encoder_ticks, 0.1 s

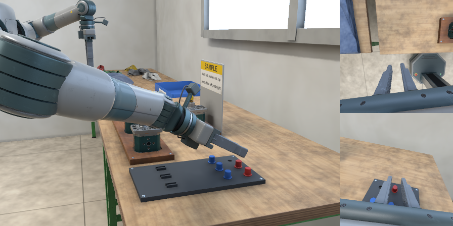R joints 76 70 -100 116 10 -40 -97, 697 -389 63, 86 10 -50, 11 -99 0, 28. L joints 107 91 -85 127 -78 107 -136, 369 502 213, 0 0 -100, 11 -99 0, 25. Torso joints 722. Base. Camera 310 -1114 368, 26 93 -25, 96 -27 -1
2913,2845,911,3367,2162,1593,948,28,3263,3087,1076,3488,1166,3268,497,25,722,0,0,2048

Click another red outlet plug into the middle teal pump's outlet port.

2914,2845,910,3367,2164,1593,946,28,3263,3087,1076,3488,1166,3268,497,25,722,0,0,2048
